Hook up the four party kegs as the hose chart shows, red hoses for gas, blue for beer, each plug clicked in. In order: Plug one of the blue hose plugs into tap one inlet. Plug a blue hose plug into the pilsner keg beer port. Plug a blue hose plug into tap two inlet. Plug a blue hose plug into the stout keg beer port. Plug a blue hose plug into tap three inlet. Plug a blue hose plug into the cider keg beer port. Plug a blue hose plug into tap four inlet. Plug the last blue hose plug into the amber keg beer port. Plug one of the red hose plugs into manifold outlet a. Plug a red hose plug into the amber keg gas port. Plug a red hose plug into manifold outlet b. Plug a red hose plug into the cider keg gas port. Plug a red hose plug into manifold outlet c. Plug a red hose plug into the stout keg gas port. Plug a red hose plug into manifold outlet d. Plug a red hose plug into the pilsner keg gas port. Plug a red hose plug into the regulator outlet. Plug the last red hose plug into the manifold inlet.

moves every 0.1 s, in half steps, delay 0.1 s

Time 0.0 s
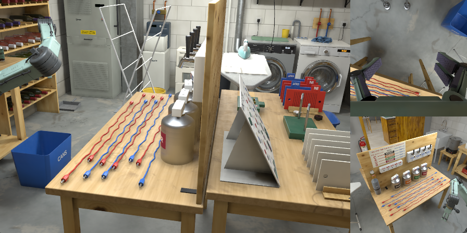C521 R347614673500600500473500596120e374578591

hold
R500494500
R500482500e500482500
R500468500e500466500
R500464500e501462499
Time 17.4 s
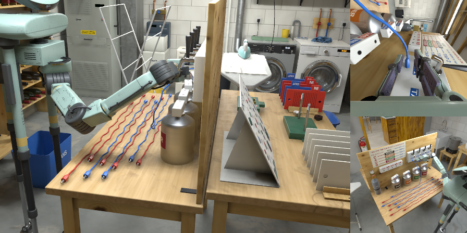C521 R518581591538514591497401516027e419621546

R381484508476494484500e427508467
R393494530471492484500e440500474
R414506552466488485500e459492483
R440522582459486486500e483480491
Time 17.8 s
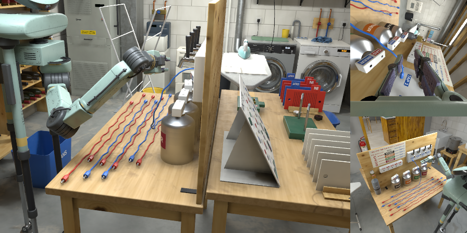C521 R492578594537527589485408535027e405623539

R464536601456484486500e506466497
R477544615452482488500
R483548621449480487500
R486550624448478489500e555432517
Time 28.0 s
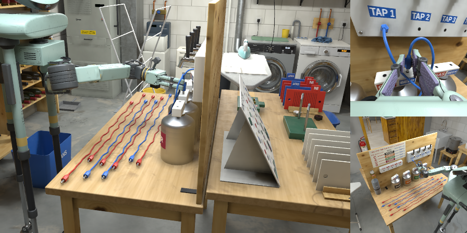C521 R513597591590511458458494409017e406581543

R500508500
R501506499
hold
hold
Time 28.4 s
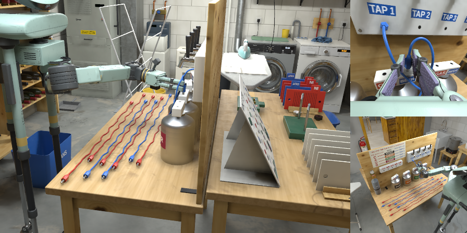C521 R512599591590511458458494409017e407582543

R501508499
R501512499500500503500
R501516499
R501520499501500504500
R501520499501500504500
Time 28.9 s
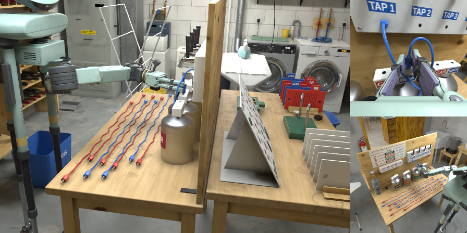C521 R513600591590511458459494409017e407582542

R501522499
R500526497501500507500
R500530497
hold
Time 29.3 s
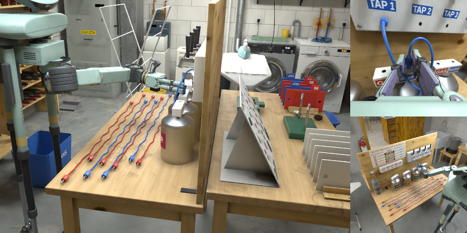C521 R512602591590511459459494409017e407583542

hold
R501510499501502504500
R501502499500502500510
R501500499
hold
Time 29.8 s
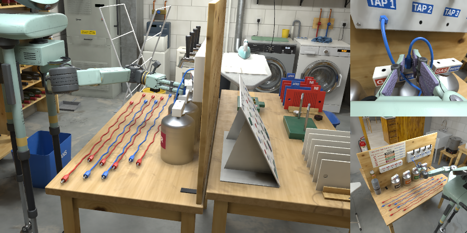C521 R512602591590511458459494409017e407584542

hold
hold
hold
R489496505
R474494511503500500500
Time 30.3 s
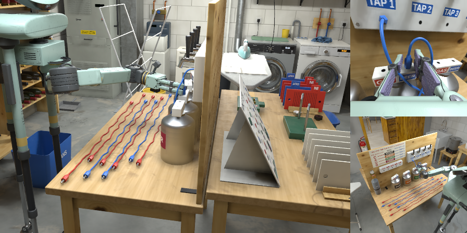C521 R513602591590511458458494409027e407583542

R456490520511502503500
R444486526522504509500
R436480520538496522500
R432474512551488537500
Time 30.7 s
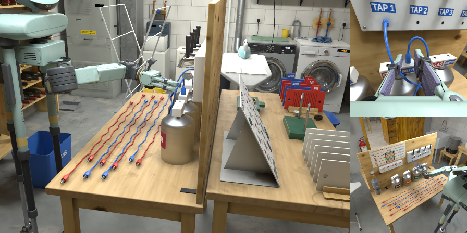C521 R505600595589516458457500410027e406583542

R433470508561490544500
R437472513564498547500
R440480513564510547500
R443488507561520544500e504494502
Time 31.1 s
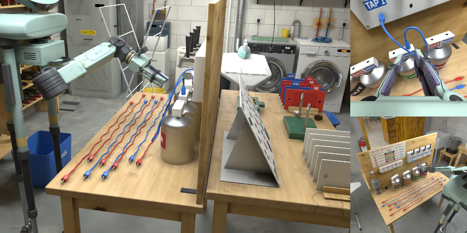C521 R491594597581554476458524412027e396587538

R448502494560532537500
R454514480557540528500
R457526469555550523500
R460530464552558520500e452506488
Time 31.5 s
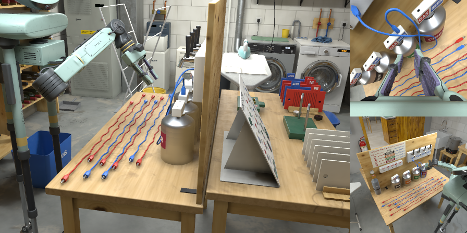C521 R480594596560579491435543438027e396588537

R460532464550566518500e435486490
R457532464548570518500e437490491
R457532464543572517500e449502493
R457534464542576518500e452508493
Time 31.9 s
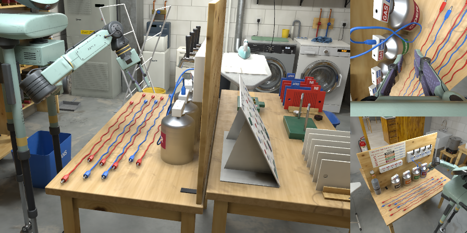C521 R472600589547588498412547489027e385588535

R457532466538576516500e452502496
R454534466538580516500e448504497
R456534465532582516500e443498499
R456534462532586516500e448496503
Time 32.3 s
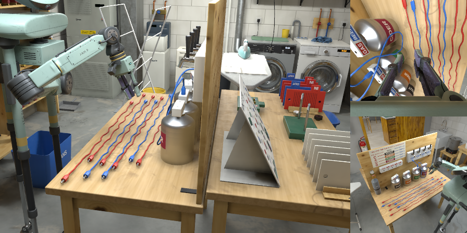C521 R463607582536593501418532548027e375590534

R466534461528584515500e455494505
R476536460525584515500e457490505
R490538457522586515500e470482506
R501536455520584512500e484480507
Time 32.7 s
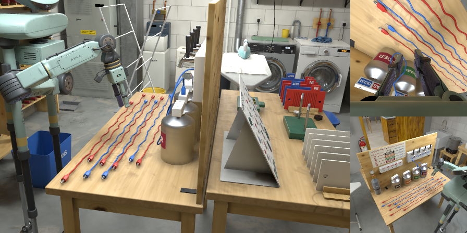C521 R456614575528596501454512588027e364589534

R507538452517584512500e491482505
R508540451515586510500e497482506
R508542451510586510500
R510540449508584509500e511496500
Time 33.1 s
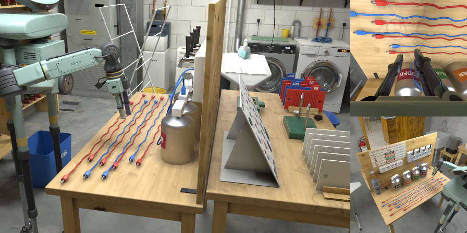C521 R456623564519598501520496598027e362585535

R511544451504584507500
R511546451501584507500
R512544452497582506500
R515544452496582504500e525482503
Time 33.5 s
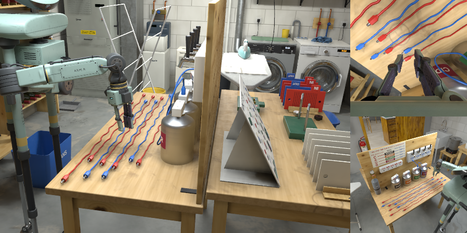C521 R458632554511599495572495569027e365584536

R518548455493582504500e531480504
R519550462489580503500e540484504
R519552474484572501500e544490502
R520552484484564498500e547494503
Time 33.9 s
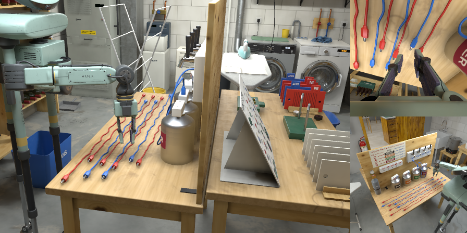C521 R462642545503599487598500519027e371581536

R513544493490544498500
R506534497496526498500
R500518500
hold
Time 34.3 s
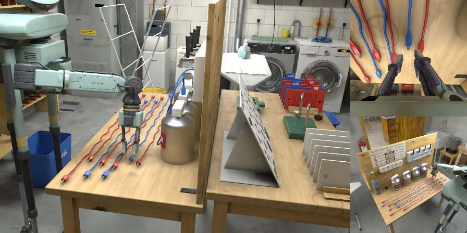C521 R464650542497598480599500486027e379581536

hold
hold
R502502514500500500493
R505508531
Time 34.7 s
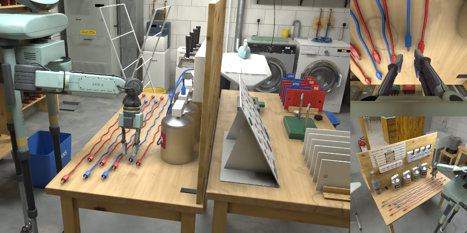C521 R465652542497598479599500484027e379581536

R507518545
R506530547
R505538534e521510499
R502538514
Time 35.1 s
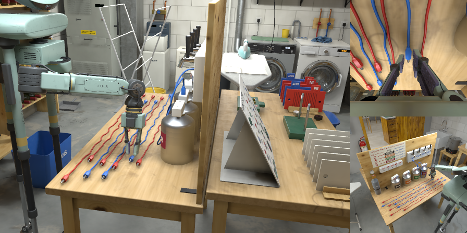C521 R466656551497598479599500484020e382583536

R500526503
R500516500
hold
hold
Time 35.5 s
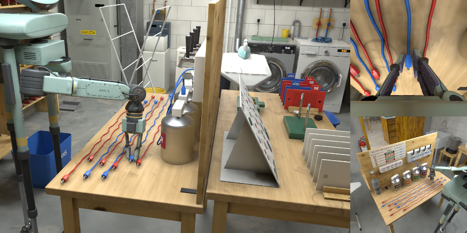C521 R466661552497598479599500484020e384585536

R500502500500500500480
hold
hold
hold
hold
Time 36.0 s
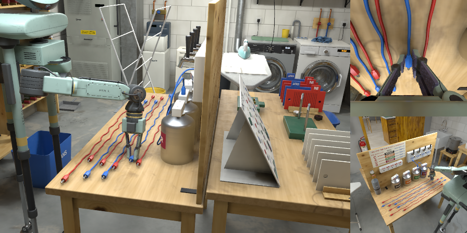C521 R466661552497598479599499484016e384585535

hold
hold
hold
R499494501501498501500
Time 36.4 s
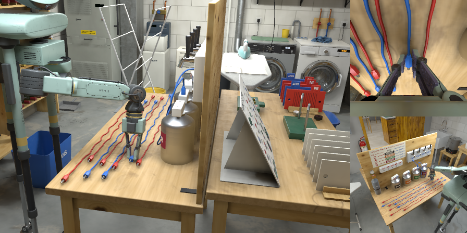C521 R466661552497598479599499484015e384585535

R494484503503496500500
R481468507509492497500
R470456512516486496500
R459444517524480494500
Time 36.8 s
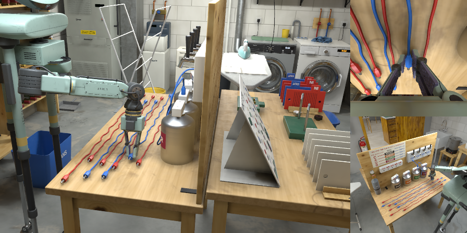C521 R464658553498598482599499487015e381584535

R456436523531474489500e411510499
R461426529536470485500e415520501
R470418532540468484500e431532500
R484414532540470481500e451540497
